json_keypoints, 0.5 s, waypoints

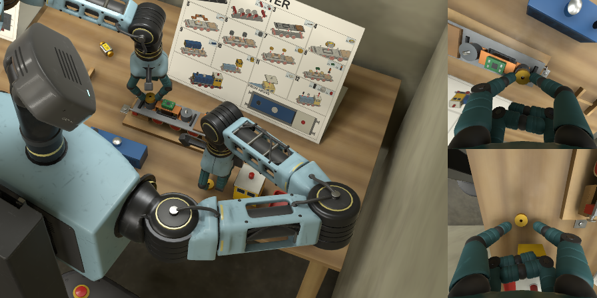R 352 -171 42, 0 0 -100, 98 17 0, 32, tips 19 -24 131, 19 24 131, -19 -19 81, -19 12 105. L 447 70 91, 0 0 -100, -55 84 0, 18, tips 18 17 132, 19 -17 132, -19 19 81, -19 -12 105. Base. Camera -388 -540 1459, 48 24 -84, 52 -85 6
{"right": {"points": [351.7, -171.1, 162.1, 326.1, -175.8, 42.1, 377.4, -166.7, 42.1], "thumb": [18.5, -24.0, 131.3], "index": [18.6, 24.3, 131.2], "middle": [-18.6, -19.2, 81.0], "ring": [-18.6, 12.0, 104.7]}, "left": {"points": [447.0, 70.9, 211.3, 436.7, 86.2, 91.3, 457.4, 54.6, 91.4], "thumb": [18.4, 17.4, 131.6], "index": [18.6, -16.6, 132.3], "middle": [-18.6, 19.3, 81.0], "ring": [-18.6, -12.0, 104.7]}, "base": [0.0, 0.0, 0.000]}

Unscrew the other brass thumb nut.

{"right": {"points": [352.3, -170.9, 161.8, 326.5, -175.7, 41.8, 378.2, -166.6, 41.8], "thumb": [18.5, -23.9, 130.3], "index": [18.6, 24.9, 131.7], "middle": [-18.6, -21.3, 85.3], "ring": [-18.6, 21.1, 91.7]}, "left": {"points": [440.0, 78.1, 211.3, 429.7, 83.1, 91.3, 450.6, 72.7, 91.3], "thumb": [18.3, 6.9, 127.9], "index": [18.6, 1.3, 125.3], "middle": [-18.6, 20.7, 84.8], "ring": [-18.6, -21.2, 92.1]}, "base": [0.0, -0.3, -0.001]}
